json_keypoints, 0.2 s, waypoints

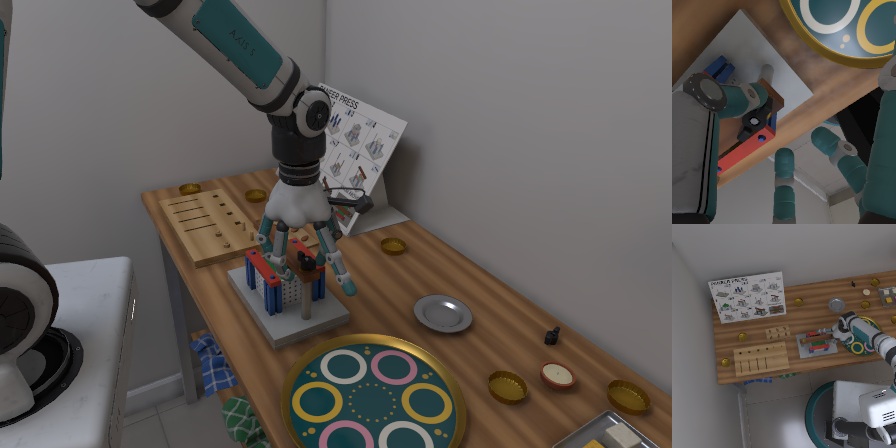R 412 207 978, 0 1 -100, -98 -18 0, 50, tips 0 -35 147, 109 -35 132, 19 26 146, -19 26 146, -112 -37 129. Base. Camera 282 -432 1416, 25 84 -49, 96 -27 3
{"arm": {"points": [412.1, 206.7, 1098.0, 446.6, 213.5, 978.1, 377.9, 201.1, 977.9], "thumb": [0.0, -34.5, 147.5], "index": [109.3, -35.2, 132.5], "middle": [19.0, 25.7, 146.5], "ring": [-18.5, 26.3, 146.2], "little": [-112.4, -36.6, 129.3]}, "base": [0.0, 0.0, 0.000]}

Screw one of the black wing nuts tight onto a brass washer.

{"arm": {"points": [416.5, 210.1, 1097.3, 450.6, 216.7, 977.3, 382.6, 204.5, 977.2], "thumb": [0.0, -32.7, 146.6], "index": [113.6, -36.5, 128.2], "middle": [19.0, 25.6, 146.5], "ring": [-18.6, 26.3, 146.1], "little": [-112.3, -36.6, 129.7]}, "base": [-0.1, -0.1, 0.000]}
